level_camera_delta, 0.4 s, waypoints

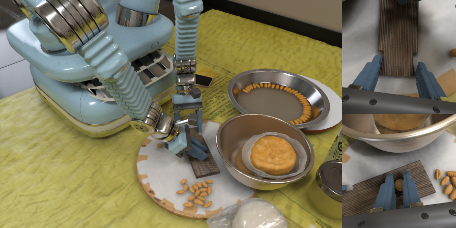R 93 645 565, 71 70 4, 6 0 -100, 18. L 61 667 691, 8 86 -51, -99 1 -14, 64. Camera 708, 0 65 76, 100 0 0

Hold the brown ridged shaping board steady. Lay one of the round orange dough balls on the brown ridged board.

R505512500499500500499 L500500500500500500494
